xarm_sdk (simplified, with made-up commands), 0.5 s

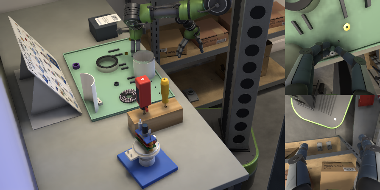R 116 -246 655, 6 15 -99, 91 40 12, 126, tips 0 -75 146, 12 74 147, -12 74 147. L 388 109 891, 2 5 -100, -12 -99 -6, 12, tips 0 16 145, 12 -14 147, -12 -14 147. Base. Camera 298 1639 1902, 4 -77 -63, -100 -1 -4
right.set_servo_cartesian([115.5, -246.1, 655.3, 173.3, -6.7, 114.6])
right.set_gripper_position(850)
right.move_thumb(0.0, -74.9, 145.6)
right.move_index(11.5, 73.7, 146.7)
right.move_middle(-11.5, 73.7, 146.7)
left.set_servo_cartesian([388.5, 108.5, 891.2, -176.8, -0.6, -6.9])
left.set_gripper_position(84)
left.move_thumb(0.0, 15.5, 145.4)
left.move_index(11.5, -14.3, 147.2)
left.move_middle(-11.5, -13.8, 147.0)
base.move(0.0, 0.0, 0.0)

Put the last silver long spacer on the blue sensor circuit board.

right.move_index(11.5, 73.6, 146.8)
right.move_middle(-11.5, 73.6, 146.8)
left.set_servo_cartesian([388.6, 108.5, 891.2, -176.8, -0.6, -6.9])
left.set_gripper_position(35)
left.move_thumb(0.0, 14.2, 145.5)
left.move_index(11.5, -4.4, 146.5)
left.move_middle(-11.5, -12.3, 146.6)
base.move(0.1, 0.1, 0.0)
